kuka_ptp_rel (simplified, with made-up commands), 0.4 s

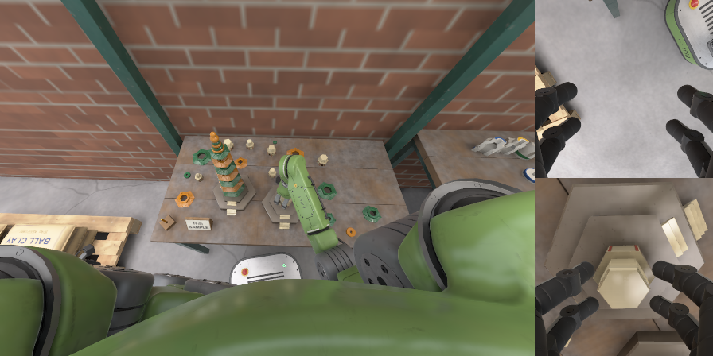R joints -11 -34 59 78 133 129 5, 391 -135 93, 1 0 -100, -77 64 0, 51, tips 19 -33 147, 18 33 147, -18 33 147, -18 -33 147. L joints 74 -37 74 80 69 -157 48, 167 503 189, 1 0 -100, -59 -81 0, 90, tips 18 56 147, 18 -50 147, -18 -50 147, -18 50 147. Torso joints 699. Base. Camera 96 -9 829, 48 -7 -87, -15 -99 0

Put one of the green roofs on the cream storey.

R: PTP_REL {A1 4.85, A2 5.10, A3 7.10, A4 -6.93, A5 -6.66, A6 9.74, A7 -5.46}
R: GRIP(57.4)
R: SET_thumb({thumb_x -1.0, thumb_y 0.5, thumb_z -0.2})
R: SET_index({index_x 0.0, index_y -1.1, index_z 0.0})
L: PTP_REL {A1 -0.05, A2 -0.04, A3 0.03, A4 0.01, A5 -0.01, A6 -0.01, A7 0.05}
L: GRIP(64.4)
L: SET_thumb({thumb_x 0.0, thumb_y -12.1, thumb_z 0.0})
L: SET_index({index_x 0.0, index_y 7.6, index_z 0.0})
L: SET_middle({middle_x 0.0, middle_y 7.6, middle_z 0.0})
L: SET_ring({ring_x 0.0, ring_y -7.5, ring_z -0.1})
